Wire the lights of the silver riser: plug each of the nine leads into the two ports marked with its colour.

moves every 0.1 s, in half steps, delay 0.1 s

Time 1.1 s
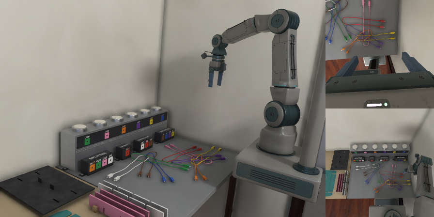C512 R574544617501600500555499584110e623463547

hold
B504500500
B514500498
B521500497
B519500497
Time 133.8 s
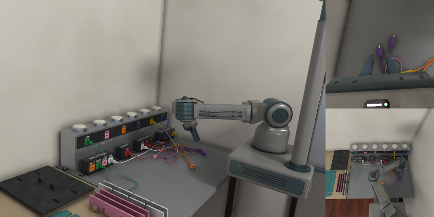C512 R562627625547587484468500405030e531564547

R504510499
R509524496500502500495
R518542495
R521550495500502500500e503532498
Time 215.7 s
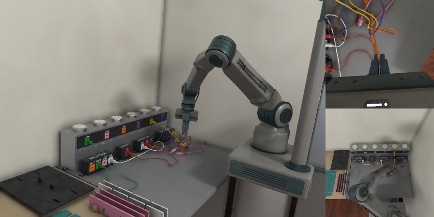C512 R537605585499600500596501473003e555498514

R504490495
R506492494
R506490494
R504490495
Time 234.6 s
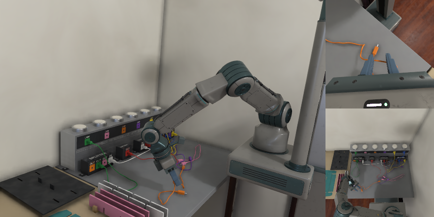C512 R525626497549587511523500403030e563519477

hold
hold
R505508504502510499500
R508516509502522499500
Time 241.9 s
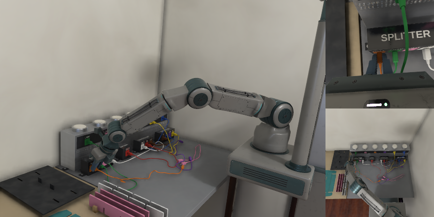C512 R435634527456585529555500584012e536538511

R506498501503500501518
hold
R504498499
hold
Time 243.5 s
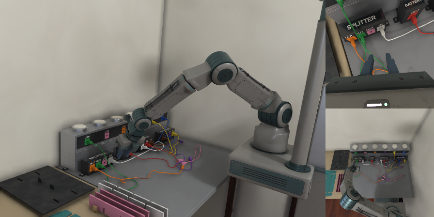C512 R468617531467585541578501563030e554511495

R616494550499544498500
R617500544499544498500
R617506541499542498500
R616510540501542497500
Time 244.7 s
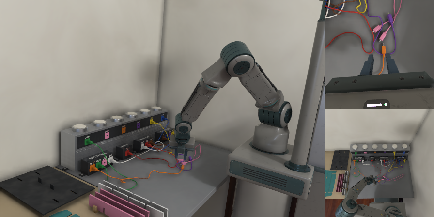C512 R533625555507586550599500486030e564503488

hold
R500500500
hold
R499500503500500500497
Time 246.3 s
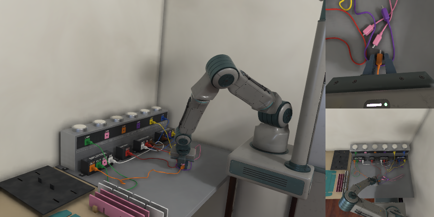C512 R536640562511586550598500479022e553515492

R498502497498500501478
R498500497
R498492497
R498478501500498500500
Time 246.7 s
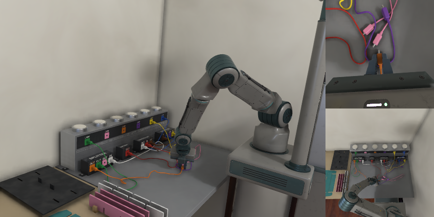C512 R536640561510586549598500479012e554515492

R492452506500492500500
R478430510500484500500
R455420519498470501500
R437420528500456500500
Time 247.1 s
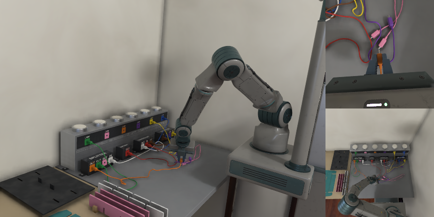C512 R532629563506587550599500488012e558507493

R418430536500446500500
R406444539501440502500
R395464545501438502500
R390480545501438502500
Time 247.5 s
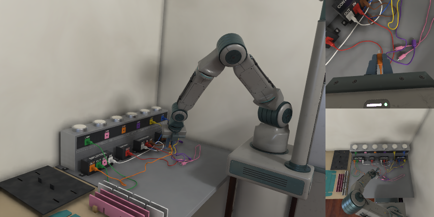C512 R515615570486587548596500528012e562496502

R389490543501438502500
R394496540500438500500
R401494536500444500500
R409490533498452501500
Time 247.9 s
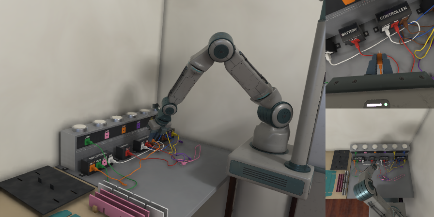C512 R492614579467587538575499566012e556493523

R416488533498464501500
R426486533498474501500
R443490526500484500500
R464492517501492502500
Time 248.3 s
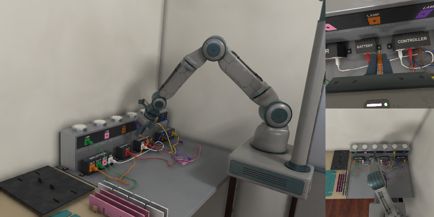C512 R475611586459587528557500582012e554495544

R484498508
hold
R500500500
hold
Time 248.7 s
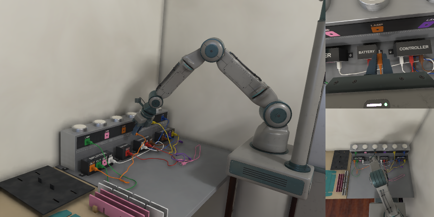C512 R472611587458586528555500584012e553496549

hold
hold
R490500510
R475498517
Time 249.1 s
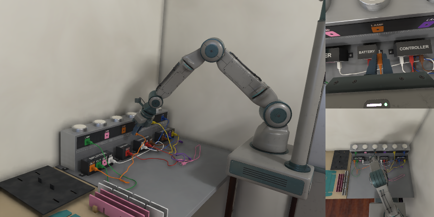C512 R471611587458586528555500584012e553496549

R462500526501500502500
R457500529e486526533
R460500527
R467498522499500503500
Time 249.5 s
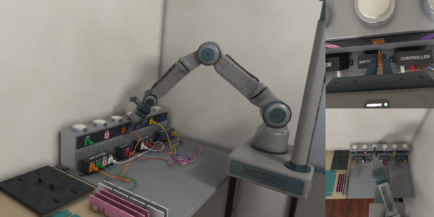C512 R463611593458586528555499584012e551500553

R472498516
R478498515
R482498512
R482498512
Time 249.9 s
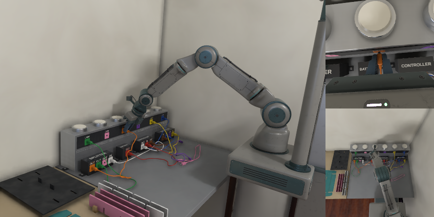C512 R459611596458586528555500583012e549504558

R482498512
hold
hold
hold
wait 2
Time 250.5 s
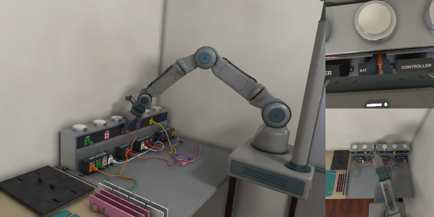C512 R458611596458586528555500584012e549505559

R495498503
R502498499
R503498498
R503498498501500502518
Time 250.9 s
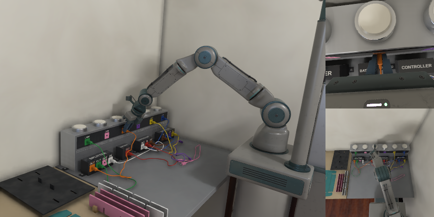C512 R458611596457586528555500584012e549505559

hold
hold
hold
R502498499
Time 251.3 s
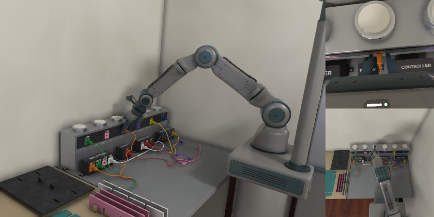C512 R459610596456585528555500584030e549504558

R505490497
R511482495
R525474488500502500500
R545472481499506498500
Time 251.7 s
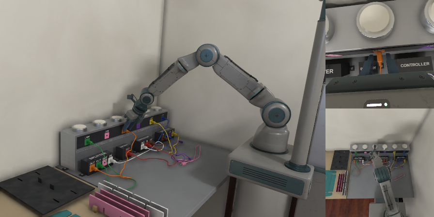C512 R460608595456585528555500584030e550502557

R572482471499512498500
R594500471500518500500
R605520477500528500500
R609532486501536497500
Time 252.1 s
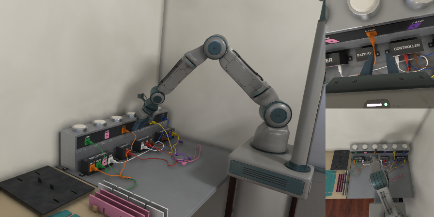C512 R477606590460586532563501578030e556493547

R612536494501540497500
R616536496499542498500
R619530494500542500500
R619524490500540500500
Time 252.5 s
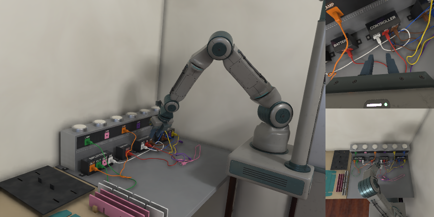C512 R501613588471586542583500556030e557492530

R618518485499538498500
R618518485499536498500
R616522486499536498500
R611528485499534498500
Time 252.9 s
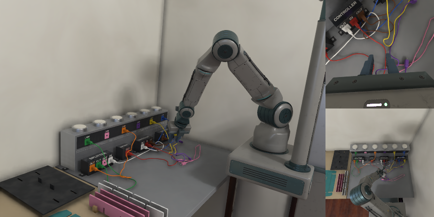C512 R526617585483586548595501532030e559492516

R596536485499530498500
R581540488501524497500
R558534492501516497500
R535524495500510500500
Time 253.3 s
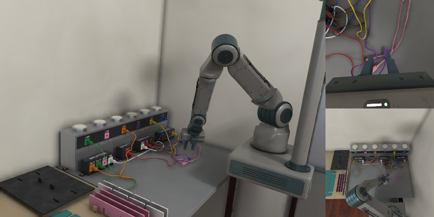C512 R545624582494586550599500512030e558496510

R516512499
hold
hold
R499510506492504498497
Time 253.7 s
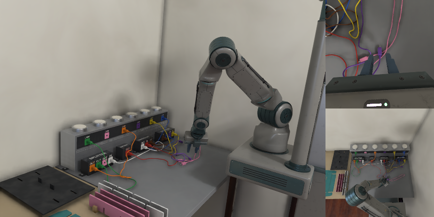C512 R548626582495586550600500509030e556499509

R499524513482508498491
R497538524472512497500
R496544527468512500500
R497542521477508501500
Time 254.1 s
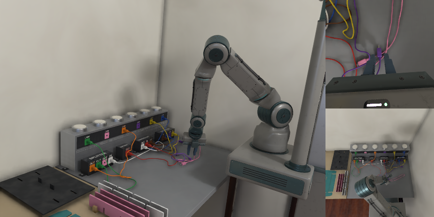C512 R548632585500593537600500502021e553496525

R499538513488504501500
R499526503
R498514501
R500506500
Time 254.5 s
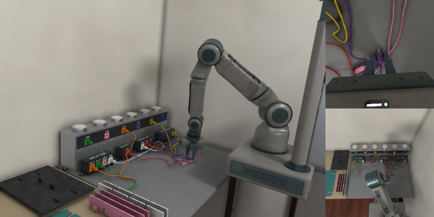C512 R547639587500595530600500499021e551499543

hold
R500500500500500500497
R500500500500500500509
hold
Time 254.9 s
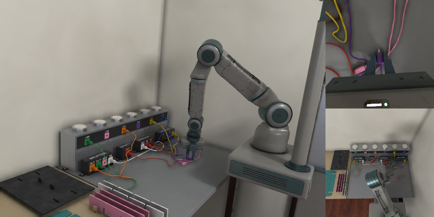C512 R547640587500595530600500499018e550499543

hold
hold
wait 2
R500500500500500500490
R500500500500500500490
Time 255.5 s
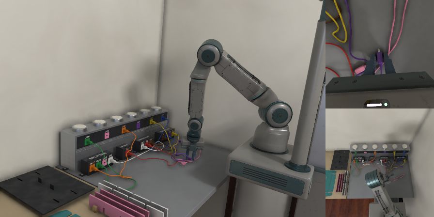C512 R547640587500595530600500499020e550500543

R500500500500500500494
R500500500500500500494
R501500502500500500494
hold
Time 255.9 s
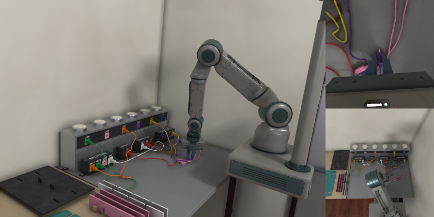C512 R547640587500595530600500499012e550500543

R500492500
R500480500
R502468499
R500464500
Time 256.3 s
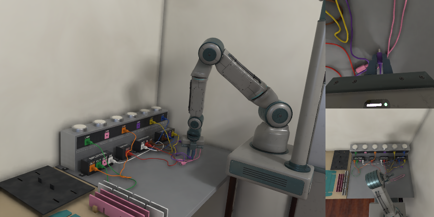C512 R547637587500595530600500499012e551498542

R500470500
hold
R500496500
hold
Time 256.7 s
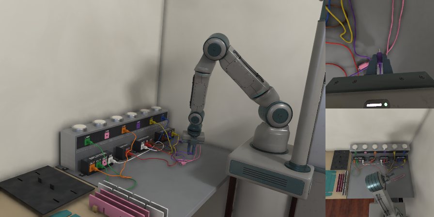C512 R547632587500595530600500499012e555493541

hold
R493488504500496500500
R481472508502488499500
R465452516506478501500
R446438524508468502500
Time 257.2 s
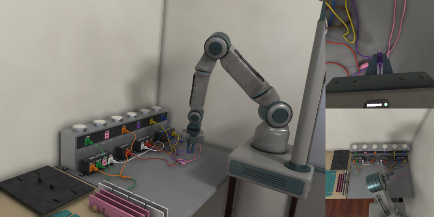C512 R546629588499595530600500503012e557491541

R428438532508458502500
R415446538511450502500
R405462545512446504500
R399476544512446507500
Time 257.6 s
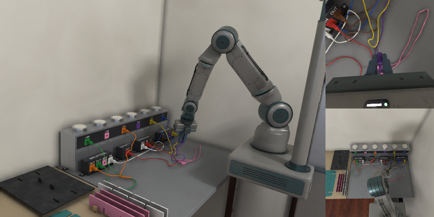C512 R531617594489593534595500532012e564485541

R398488545510446508500
R399494544510448508500
R406494539508452509500
R413490535506458508500
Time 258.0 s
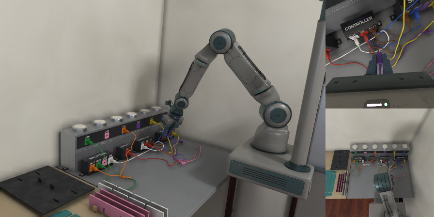C512 R510614604471590534575499566012e563487552

R421486534504468507500
R431486534503478505500
R449490525502488503500
R468492517499494503500e508512540
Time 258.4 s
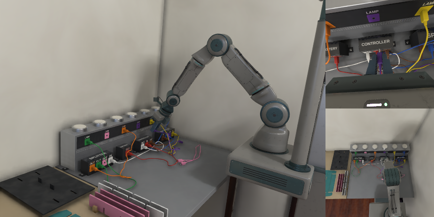C512 R493612611460587529557499582012e564491566

R484496508
hold
hold
hold
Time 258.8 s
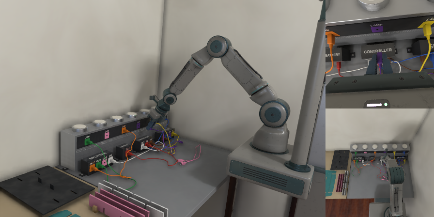C512 R489611614458587527555500584012e565493572

hold
hold
hold
R490498507502500503500
R477498516504500507500
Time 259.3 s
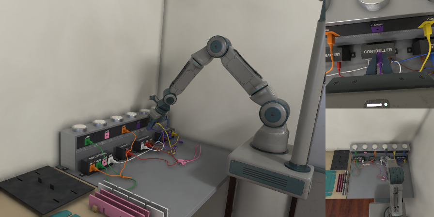C512 R489611613458587527555500584012e565493572

R464498522506500508500
R457498526507500510500
R462498526
R470500520
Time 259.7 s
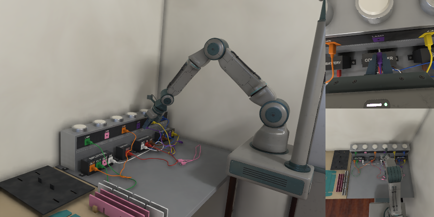C512 R482610618453583530555500584012e561496571

R475498517
R480500513
R483498511501500502500
R485498510
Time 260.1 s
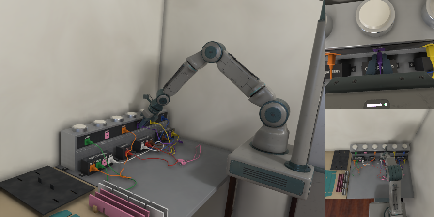C512 R477611621453583531555500584012e560499574

R487498509
hold
hold
R488496508
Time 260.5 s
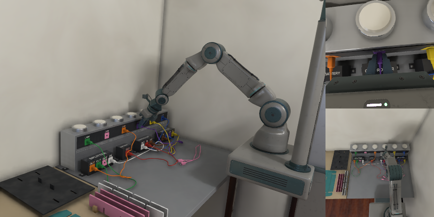C512 R476611622453583531555500584012e559500575

hold
R495496503
R502496499
R503496498
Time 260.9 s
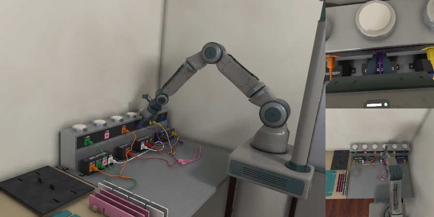C512 R476611622453583531555500584012e560500576

R503496498501500502518
R503496498500500500500
hold
hold
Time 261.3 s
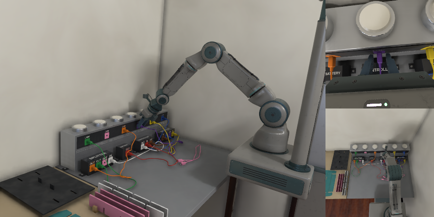C512 R476610622452582531555500584030e559499574

R500500500
R503490498
R511480495
R530472491500508500500
R551472490499518498500
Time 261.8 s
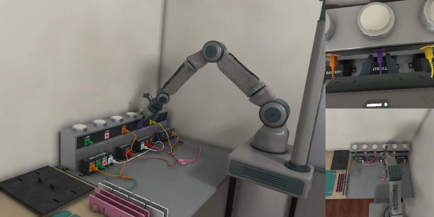C512 R477608621452582531555500584030e561498574

R573486490498534497500
R591504499495548496500
R590512512494558494500
R581514527494564494500
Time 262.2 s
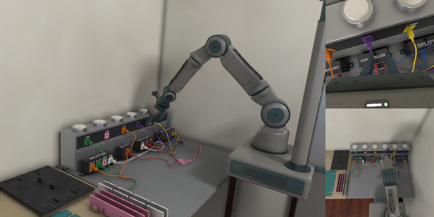C512 R492606619462584539572500569030e561491560

R569512538494566494500
R559508545492568496500e484516501
R551502550492568498500e488518518
R546502553492568498500e486524526
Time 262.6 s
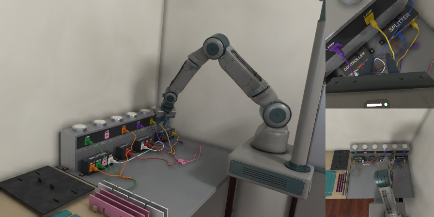C512 R507608626486587548596500529030e558493555

R545504552492566498500
R548506550493566500500
R553512546492566503500
R558520543492566503500
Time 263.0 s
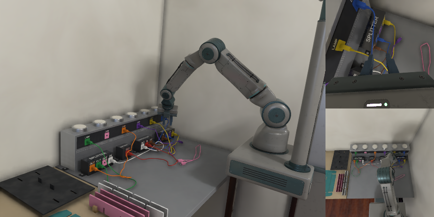C512 R517608638509589544598500480030e555498561

R562534538492564503500
R562546535492562503500
R558558533495556503500
R550562527497546502500
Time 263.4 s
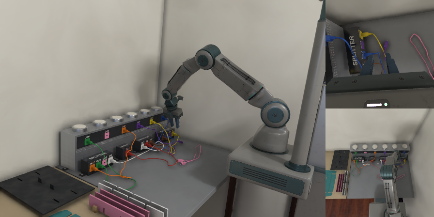C512 R529615646525592531578500437030e552506570

R536552517497534502500
R522534511499522503500
R511516505
R503504501500502500500
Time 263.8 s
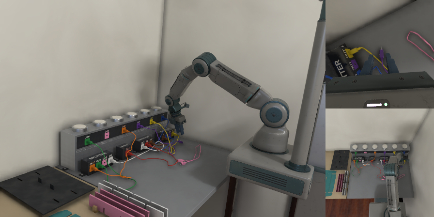C512 R538626650531593521558500418030e551514578

hold
hold
R509512506496496505497
R519524511493494512493
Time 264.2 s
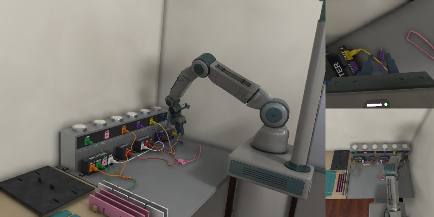C512 R538626650531593521557500418030e551515578

R531538518490492517500
R531546518486492519500
R523548513489494512500
R512542507494498506500
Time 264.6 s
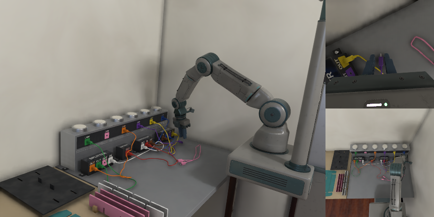C512 R543634653520597516561500421023e557514587

R494530494
R485516488
R479506483
R478502481
